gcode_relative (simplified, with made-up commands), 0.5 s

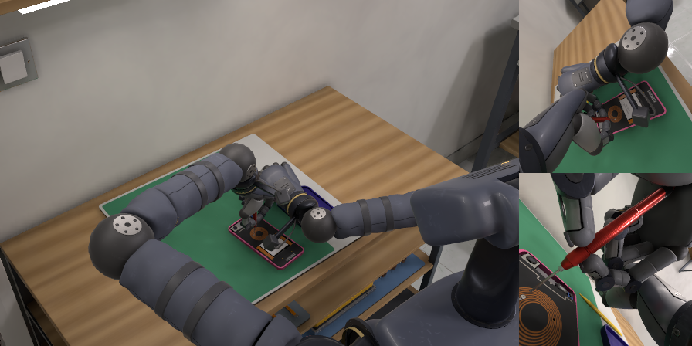R 681 37 835, 77 -5 -64, 62 31 72, 0, tips 35 65 102, 21 42 64, 5 40 64, -10 38 59, -22 38 55. L 555 111 849, -3 23 -97, -51 83 21, 0, tips 19 -36 107, 19 -57 108, 6 -45 63, -10 -43 56, -22 -42 51. Base. Camera -283 470 1796, 69 -31 -66, -39 -92 2

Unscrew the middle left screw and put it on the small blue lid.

T2 G91 G1 X1.9 Y-2.8 Z-2.0 A0.0 B-0.2 C-43.9 S0.0
